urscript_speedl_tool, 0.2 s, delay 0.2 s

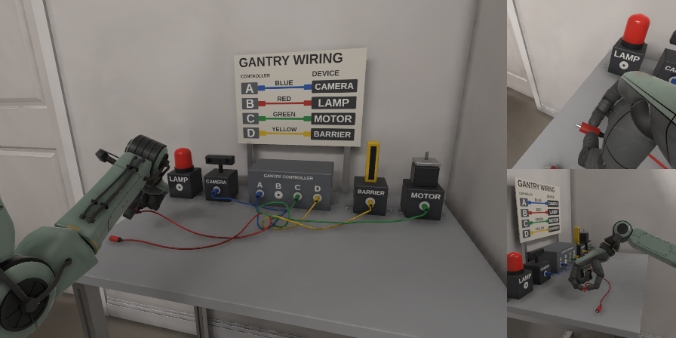R -336 345 757, -48 88 5, 16 3 99, 2, tips 22 40 128, 25 67 131, 8 54 76, -14 51 68. Base. Camera 398, -1 29 96, 100 3 0

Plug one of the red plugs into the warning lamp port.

speedl(in_tool([0.009, 0.085, -0.017, -0.24, -0.02, 0.66]), a=5)
rq_move(255)
set_thumb([0.004, 0.005, -0.005])
set_index([0.004, -0.006, -0.006])
set_middle([0.000, 0.000, 0.000])
set_ring([0.000, 0.000, 0.000])
set_base([0.000, 0.000, 0.00])
